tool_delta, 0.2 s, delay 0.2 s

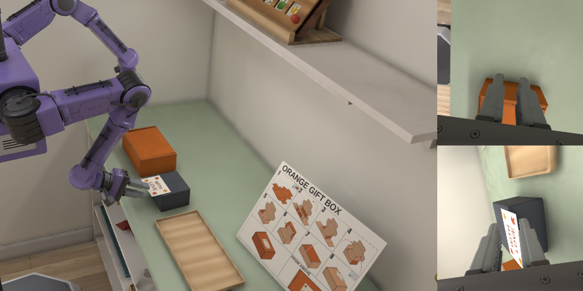R -162 976 1249, 86 40 31, -36 91 -19, 26. L -291 922 1739, 0 100 0, 89 0 45, 20. Base. Camera 1874, 5 53 85, 100 -9 0

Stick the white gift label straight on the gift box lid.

R498504505 L500499500500500500500 B500500500
